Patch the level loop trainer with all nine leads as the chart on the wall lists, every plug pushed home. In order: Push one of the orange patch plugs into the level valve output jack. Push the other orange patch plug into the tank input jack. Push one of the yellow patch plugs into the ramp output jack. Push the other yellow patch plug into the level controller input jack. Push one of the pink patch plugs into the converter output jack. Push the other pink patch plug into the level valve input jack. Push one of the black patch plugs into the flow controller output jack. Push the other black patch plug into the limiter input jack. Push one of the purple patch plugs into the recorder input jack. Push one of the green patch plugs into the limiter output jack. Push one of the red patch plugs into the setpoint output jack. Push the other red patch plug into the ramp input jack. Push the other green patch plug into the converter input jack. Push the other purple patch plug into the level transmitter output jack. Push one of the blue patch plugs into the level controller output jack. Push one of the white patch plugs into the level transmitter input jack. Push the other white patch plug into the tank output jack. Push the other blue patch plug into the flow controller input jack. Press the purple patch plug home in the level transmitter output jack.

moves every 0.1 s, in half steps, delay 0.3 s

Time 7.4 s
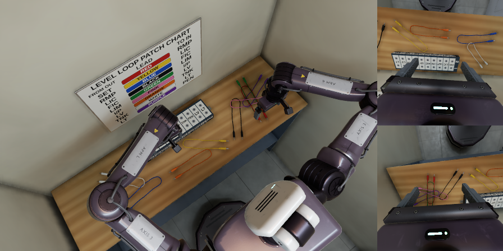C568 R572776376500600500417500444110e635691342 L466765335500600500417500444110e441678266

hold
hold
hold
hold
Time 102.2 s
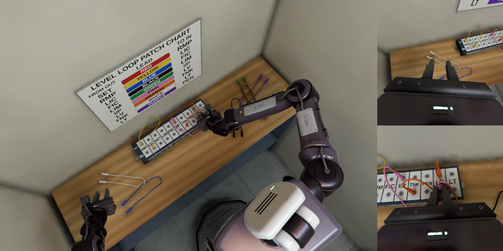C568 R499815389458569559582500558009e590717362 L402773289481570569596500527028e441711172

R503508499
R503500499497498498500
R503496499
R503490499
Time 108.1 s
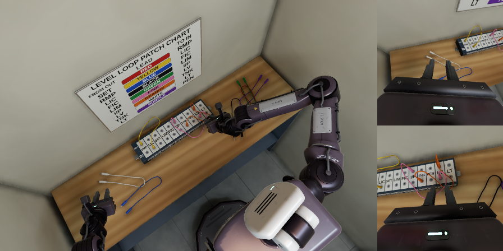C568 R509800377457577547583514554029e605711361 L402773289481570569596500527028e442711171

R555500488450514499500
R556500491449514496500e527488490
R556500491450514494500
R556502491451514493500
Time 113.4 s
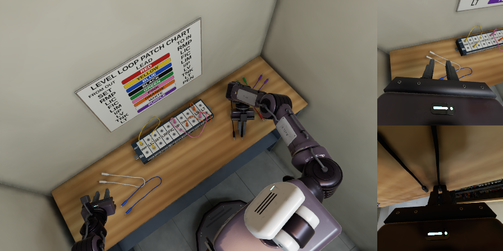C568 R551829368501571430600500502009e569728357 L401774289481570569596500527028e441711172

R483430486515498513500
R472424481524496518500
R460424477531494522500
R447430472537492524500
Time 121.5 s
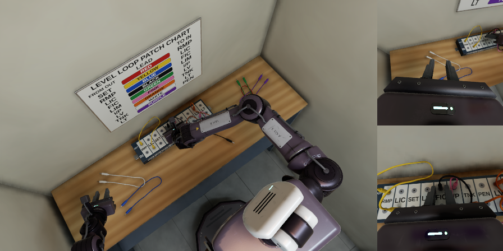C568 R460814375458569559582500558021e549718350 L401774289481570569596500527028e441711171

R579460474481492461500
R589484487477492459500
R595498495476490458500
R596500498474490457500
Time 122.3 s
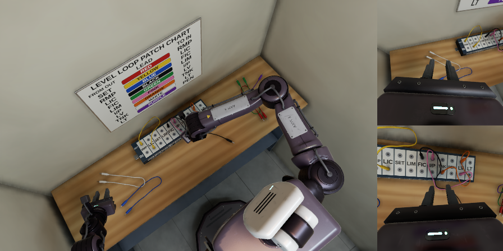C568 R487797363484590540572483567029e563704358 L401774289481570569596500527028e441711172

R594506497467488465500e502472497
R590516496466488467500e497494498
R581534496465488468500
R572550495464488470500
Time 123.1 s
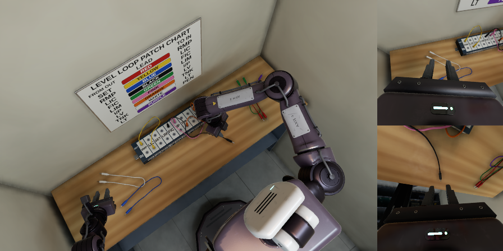C568 R526803361531595496549488587029e565698359 L402774289481570569596500527028e441711171

R516514500497498498500
R510506499
R504502500500500500500
hold
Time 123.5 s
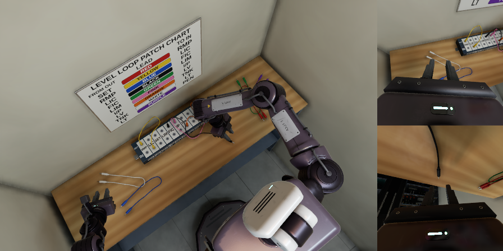C568 R535815360546586479542499591029e558707356 L401774289481570569596500527028e442711171

hold
hold
hold
R499518497500508500493
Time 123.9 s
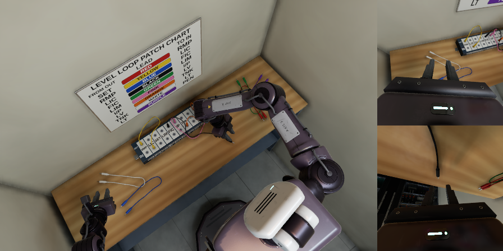C568 R536816360547586479542500591029e558708356 L401774289481570569596500527028e442711171

R495538497500516500500
R495552497500514500500
R497554498500508500500
R501544498
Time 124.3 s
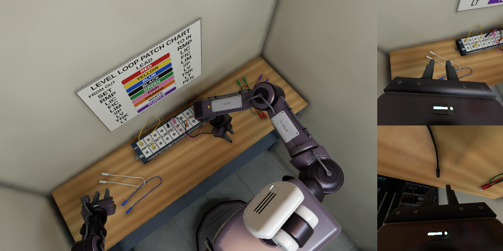C568 R536816360547586479542500591029e557710356 L401774289481570569596500527028e442711171

R504528498
R504512498
hold
R503504499501500503478
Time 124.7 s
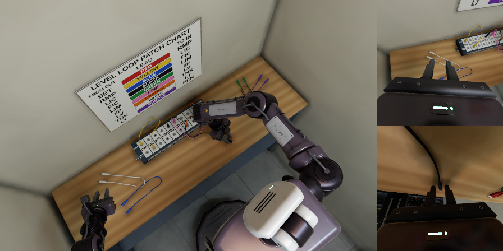C568 R535827360545585474550500587022e554719353 L401774289481570569596500527028e441711171

hold
R506504501500500500500
hold
hold
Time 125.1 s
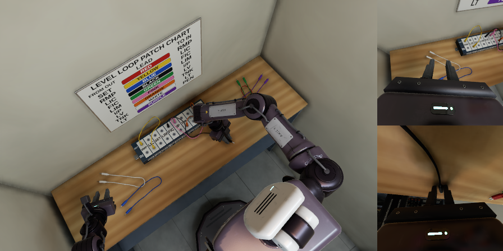C568 R534829360545586474550500587017e553720353 L402774289481570569596500527028e441711171

hold
R503488499
R500468496502500501500
R493446492510502510500
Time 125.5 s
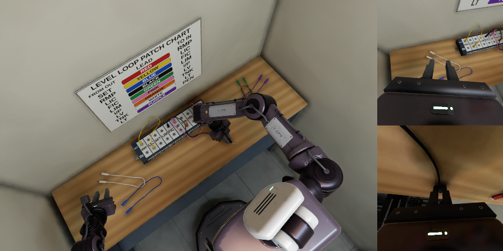C568 R534829359545586474550500587010e553720353 L401774289481570569596500527028e441711172

R488436489519502520500
R482440487523502527500
R478450485527504529500e566448522
R474456485528504532500e561458514
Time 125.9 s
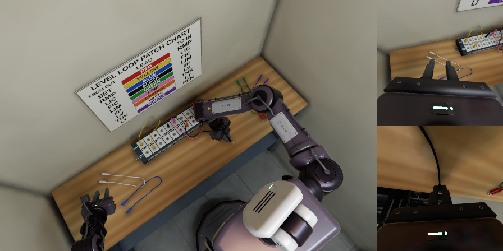C568 R533823359542588477550499586010e558714356 L401774289481570569596500527028e441711171

R471458483525504533500e557466510
R467460481525504533500
R465462480527504534500
R461468480527504534500
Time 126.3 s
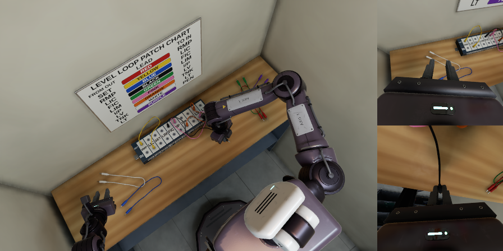C568 R527810356518598498554492584010e574702361 L402774289481570569596500527028e442711171

R456476479525504533500
R451484481524504535500
R447490481524502535500
R447494481524502535500
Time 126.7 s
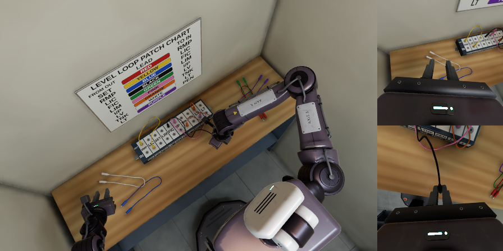C568 R520804352496599515558490581010e583697362 L401774289481570569596500527028e441712171

R447498483523504536500
R446498485525502537500e467524497
R444496489525502537500e461522496
R443496495522502538500
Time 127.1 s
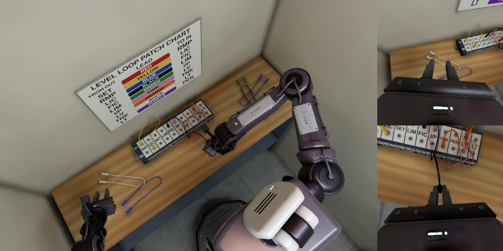C568 R506801348470588536563491577010e580700362 L401774289481570569596500527028e441712171

R443496502520502537500
R443492511521500535500
R442490517520500533500
R452492516513500521500
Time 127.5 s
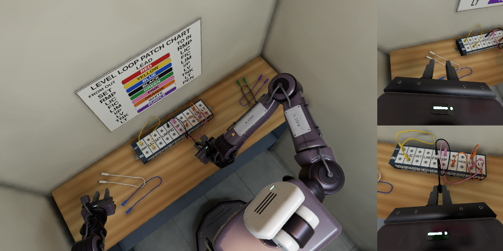C568 R493801346449569551567496574010e572705361 L401774289481570569596500527028e441711172

R468496512504500509500
R486498508
R496498502
R502498501
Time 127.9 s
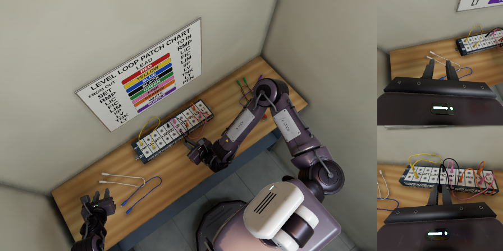C568 R482800349438552558568499574010e559702357 L401774289481570569596500527028e441711172

hold
hold
hold
hold
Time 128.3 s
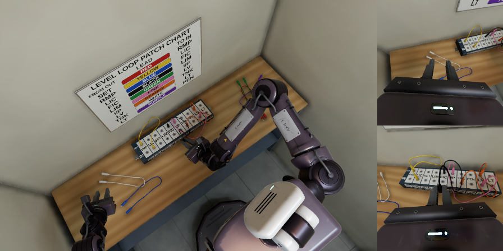C568 R480799350437552558568500574010e558702356 L402774289481570569596500527028e441711172

R483504506502500501500
R463510516
R455512518
R453512517
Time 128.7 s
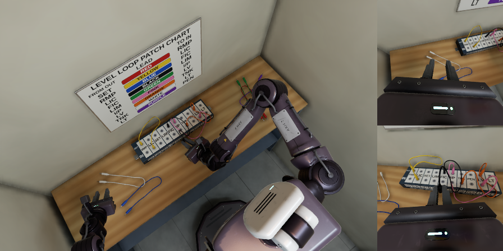C568 R479800350437552558568500574010e558702356 L401774289481570569596500527028e441711172

R457516519
R459522518
R459524518
R461526519e485536489
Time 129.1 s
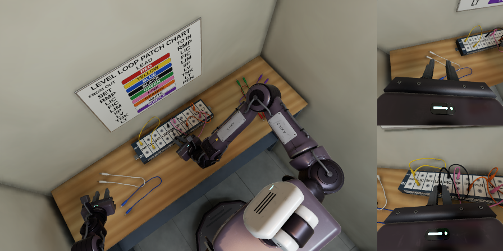C568 R469803355437551558568499573010e554706354 L401774289481570569596500527028e441711172

R470528515e497544494
R484528512e502538497
R494520506e502528497
R500512500e504522498
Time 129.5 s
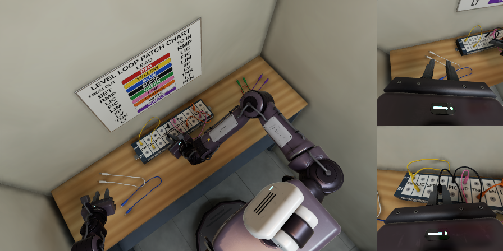C568 R460808359437551558568500573010e549712352 L401774289481570569596500527028e441711171

R503508499e504514500
R504510500e503514499
R505516499e502518497
R505520496e497514494
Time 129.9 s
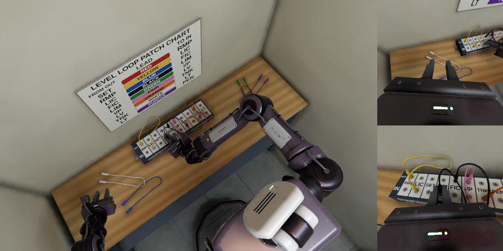C568 R458813360437551558568500573010e550719351 L401774289481570569596500527028e441711171

hold
R505510496
hold
hold
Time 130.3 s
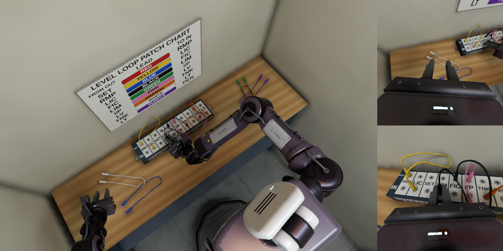C568 R458816361437550559568500573010e550721351 L402774289481570569596500527028e441711172

R506512497
R507518495e504518498
R507522495e508524498
R507526495e506524497
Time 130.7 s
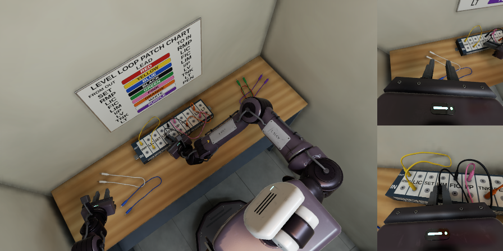C568 R458816361437550559568500573010e550722350 L401774289481570569596500527028e441711172

R508528493
hold
R507528495
R506526497
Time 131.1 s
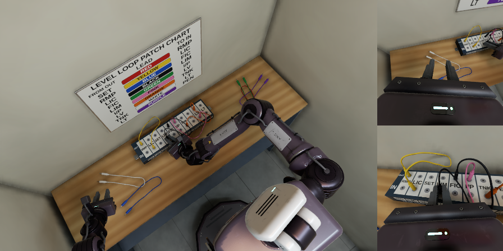C568 R458816361436548560568500573010e551724350 L402773288481570569596500527028e441711172

R504518498
R504510498
R504508498
hold
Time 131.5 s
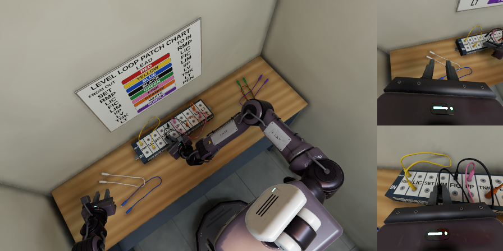C568 R458817361436548560568500573010e551724350 L402774288481570569596500527028e441711172

hold
R507518495
R510526494
R510530494
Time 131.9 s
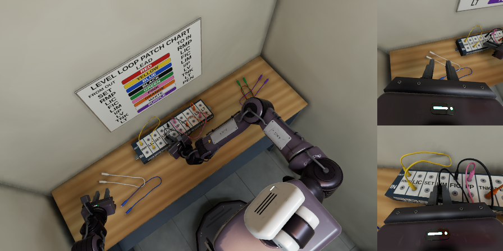C568 R458817361437550559568500573010e552724351 L401774289481570569596500527028e441711172

R510532494
R511532493496498495500
R512532491e508520498
R508532493491498488500e515522502
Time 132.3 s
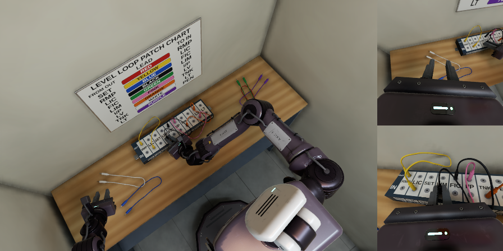C568 R458817361436548560568500573010e551724350 L402773288481570569596500527028e441711172

R505530499488498484500e520522505
R505520499492496491500e514514504
R506510497498498496500
hold
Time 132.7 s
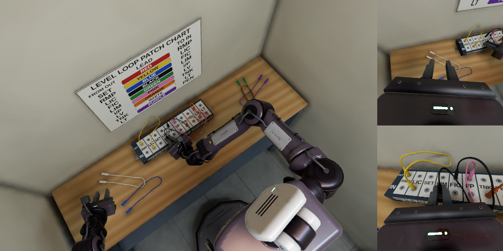C568 R458817361436548560569500573010e552726350 L402774289481570569596500527028e441711172

hold
hold
hold
R504504498498500499500
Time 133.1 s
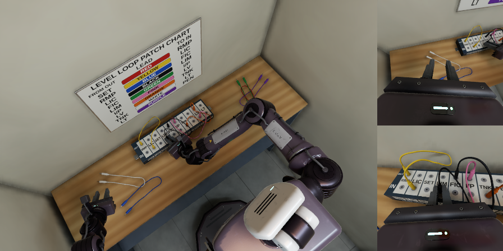C568 R458817361437550559568500573010e554726351 L401774289481570569596500527028e441711172

R504498498500500500511
hold
hold
hold
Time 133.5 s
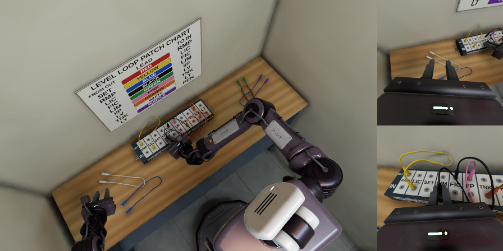C568 R458817361437550559568500573010e554726351 L401774289481570569596500527028e441711172

R503496499
hold
R503496499
R511490493
